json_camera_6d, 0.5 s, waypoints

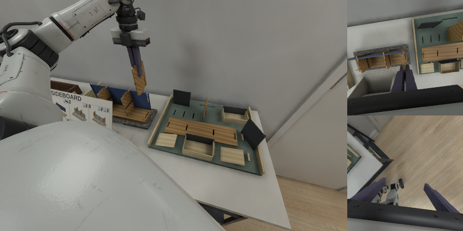R 455 279 65, 0 71 71, 37 66 -66, 128. L -157 -188 560, 0 71 71, 97 18 -18, 5. Base. Head 43 45. Camera 1364, 0 -71 -71
{"right": {"position": [0.455, 0.279, 0.065], "rotation": [0.928, -0.263, 0.265, 0.374, 0.655, -0.656], "gripper": 0.128}, "left": {"position": [-0.157, -0.188, 0.560], "rotation": [0.257, -0.683, 0.684, 0.966, 0.182, -0.182], "gripper": 0.005}, "base": [0.000, 0.000, 0.000], "head": [0.751, 0.784]}

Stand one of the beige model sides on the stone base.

{"right": {"position": [0.455, 0.279, 0.065], "rotation": [0.927, -0.263, 0.265, 0.374, 0.655, -0.657], "gripper": 0.128}, "left": {"position": [-0.157, -0.110, 0.639], "rotation": [0.250, -0.683, 0.686, 0.968, 0.179, -0.174], "gripper": 0.000}, "base": [0.000, 0.000, 0.000], "head": [0.749, 0.784]}
